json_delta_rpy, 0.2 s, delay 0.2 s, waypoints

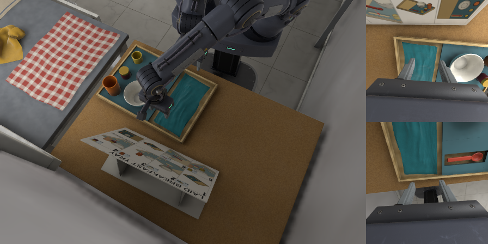R 330 -56 919, -1 -1 -100, -14 -99 1, 55. L 560 -90 916, -1 -1 -100, -14 -99 1, 55. Base. Camera 879 165 1792, -33 -17 -93, -38 92 -3

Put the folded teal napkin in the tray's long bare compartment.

{"done": true}
